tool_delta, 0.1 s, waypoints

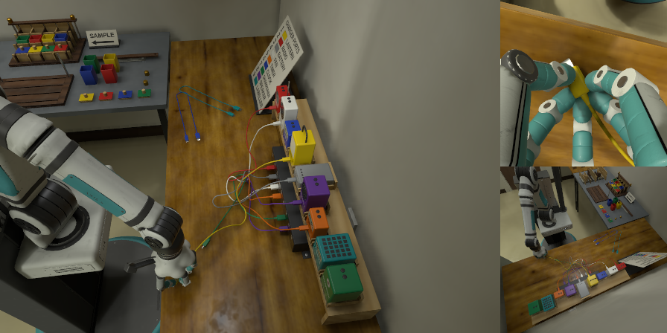R -182 874 330, -1 100 -2, 56 3 83, 14, tips 0 -25 145, 14 -4 147, 7 8 145, -6 7 144, -13 -4 147. Base. Camera 906, 1 78 63, 100 -1 0

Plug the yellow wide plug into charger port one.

R500501498499500500498t500500501i492502497m499499500r502499500l508503497 B500500500
